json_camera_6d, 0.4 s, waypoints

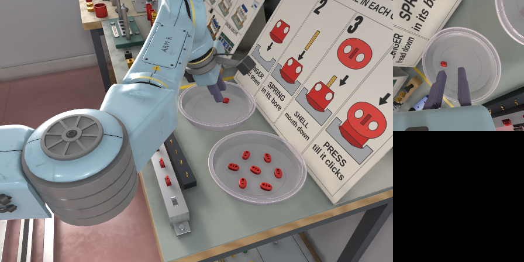R 48 -78 675, 39 60 69, -22 79 -57, 24. Base. Camera 445, -2 -75 -66
{"arm": {"position": [0.048, -0.078, 0.675], "rotation": [0.894, -0.066, -0.444, -0.223, 0.794, -0.566], "gripper": 0.024}, "base": [0.000, 0.000, 0.000]}

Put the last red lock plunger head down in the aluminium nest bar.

{"arm": {"position": [0.069, -0.097, 0.710], "rotation": [0.895, 0.279, -0.349, -0.446, 0.595, -0.668], "gripper": 0.024}, "base": [0.000, 0.000, 0.000]}
